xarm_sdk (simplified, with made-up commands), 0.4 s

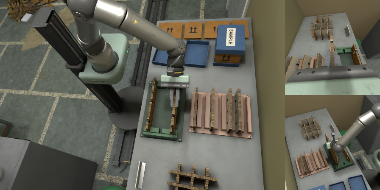R 474 -277 1037, 1 -77 -64, -100 0 -1, 9. Camera 557 -599 1797, -26 41 -88, 96 17 -21
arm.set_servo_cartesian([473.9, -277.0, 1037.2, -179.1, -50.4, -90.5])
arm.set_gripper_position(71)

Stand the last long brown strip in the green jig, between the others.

arm.set_servo_cartesian([406.5, -276.8, 1013.8, -179.8, -50.2, -89.9])
arm.set_gripper_position(55)
